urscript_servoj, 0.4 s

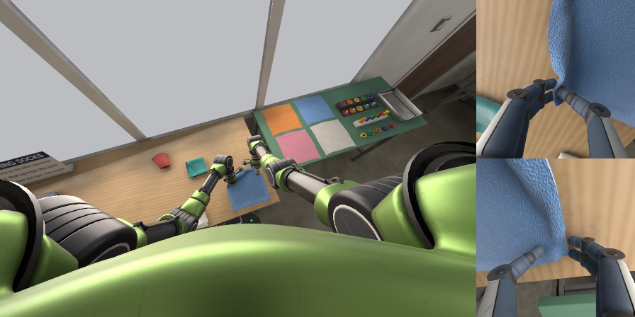R joints -10 24 33 2 -100 2, 452 -149 818, -5 -1 -100, 99 14 -5, 37, tips 0 -27 145, 12 28 146, -12 27 146. L joints -29 1 76 26 -93 53, 379 18 860, 17 4 -98, -88 -44 -17, 0, tips 0 11 145, 12 -7 147, -12 -6 147. Torso joints 839. Base. Head -5 66. Camera 94 -5 1821, 40 -4 -91, -9 -100 0
servoj([-0.1830, 0.4276, 0.5723, 0.0280, -1.7418, 0.0375]) # right
rq_move(180) # right
set_thumb([0.000, -0.027, 0.145]) # right
set_index([0.012, 0.028, 0.146]) # right
set_middle([-0.012, 0.027, 0.146]) # right
servoj([-0.5115, 0.0142, 1.3305, 0.4501, -1.6242, 0.9223]) # left
rq_move(255) # left
set_thumb([0.000, 0.011, 0.145]) # left
set_index([0.012, -0.007, 0.147]) # left
set_middle([-0.012, -0.006, 0.147]) # left
set_torso([0.839])
set_base([0.000, 0.000, 0.0000])
set_head([-0.0874, 1.1504])

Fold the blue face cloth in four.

servoj([-0.1846, 0.3726, 0.6582, 0.0282, -1.7705, 0.0402]) # right
rq_move(207) # right
set_thumb([0.000, -0.020, 0.145]) # right
set_index([0.012, 0.020, 0.146]) # right
set_middle([-0.012, 0.020, 0.146]) # right
set_thumb([0.000, -0.005, 0.138]) # left
set_index([0.012, 0.007, 0.140]) # left
set_middle([-0.012, 0.008, 0.140]) # left
set_base([0.000, 0.000, 0.0001])
set_head([-0.0863, 1.1502])
